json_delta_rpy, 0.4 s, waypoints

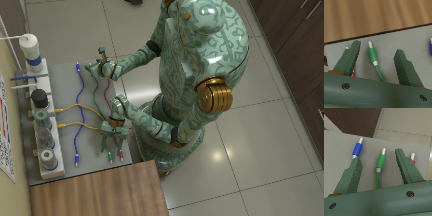R 429 -197 60, 32 -66 -68, -91 -42 -2, 56. L 437 241 62, 31 65 -69, 90 -43 0, 56. Base. Camera 565 698 1511, -25 -37 -89, -95 27 15

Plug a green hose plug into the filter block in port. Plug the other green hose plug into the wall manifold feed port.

{"right": {"position": {"x": 4.8, "y": -5.9, "z": -15.8}, "rotation": {"roll": -0.1, "pitch": 0.2, "yaw": 0.0}, "grip": 0.36}, "left": {"position": {"x": 1.8, "y": 4.4, "z": -17.2}, "rotation": {"roll": 0.0, "pitch": 0.1, "yaw": 0.1}, "grip": 0.36}, "base": {"forward": 0.1, "left": 0.0, "turn_left": 0.0}}
